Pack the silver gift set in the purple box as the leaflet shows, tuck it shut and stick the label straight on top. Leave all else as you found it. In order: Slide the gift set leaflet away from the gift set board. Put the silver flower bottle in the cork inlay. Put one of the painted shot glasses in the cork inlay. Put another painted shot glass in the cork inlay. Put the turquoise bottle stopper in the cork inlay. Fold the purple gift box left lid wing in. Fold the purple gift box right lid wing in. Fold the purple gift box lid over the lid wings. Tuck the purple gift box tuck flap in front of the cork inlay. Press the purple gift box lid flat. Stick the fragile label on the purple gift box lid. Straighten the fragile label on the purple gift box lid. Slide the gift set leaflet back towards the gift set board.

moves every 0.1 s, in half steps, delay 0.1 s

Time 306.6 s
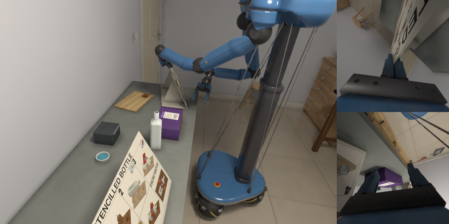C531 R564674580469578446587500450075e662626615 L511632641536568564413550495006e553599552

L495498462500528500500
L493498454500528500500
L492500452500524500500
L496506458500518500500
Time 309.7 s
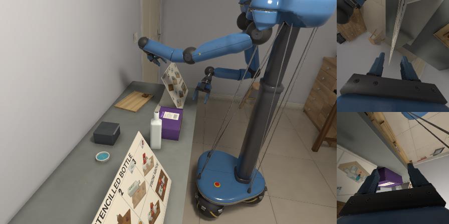C531 R564674580469579446587500450075e662626615 L497618614552568551415550520043e537583546

done
